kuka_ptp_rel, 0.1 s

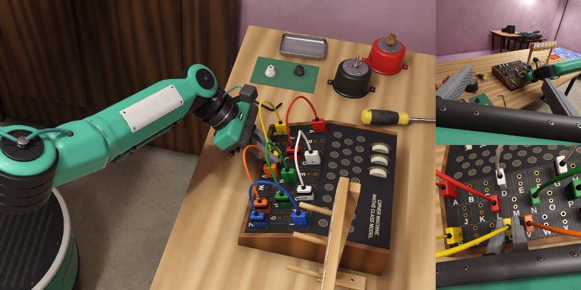R joints 74 25 -93 79 -154 64 85, 803 -144 60, 75 -15 -64, -19 -98 0, 11. L joints 21 40 15 119 -87 63 -29, 574 319 366, 66 -75 -7, -75 -65 -7, 110. Torso joints 581. Camera 722 -958 925, -2 69 -72, 100 5 2

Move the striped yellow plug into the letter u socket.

R: PTP_REL {A1 0.20, A2 -0.12, A3 -0.61, A4 -0.21, A5 0.11, A6 -0.30, A7 0.41}
R: GRIP(0.2)
L: PTP_REL {A1 0.07, A2 0.04, A3 0.00, A4 -0.01, A5 0.02, A6 0.02, A7 0.06}
